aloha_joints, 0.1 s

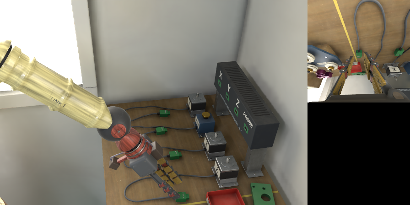R joints -10 -2 32 103 -18 15 24, 647 87 57, 54 1 -84, -4 100 -1, 36. Torso joints 76. Camera 580 -515 812, 1 79 -61, 100 -1 1
[-0.175, -0.035, 0.560, 1.796, -0.318, 0.265, 0.421, 0.27, 0.076]

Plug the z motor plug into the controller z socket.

[-0.176, -0.020, 0.591, 1.781, -0.362, 0.229, 0.463, 0.24, 0.076]
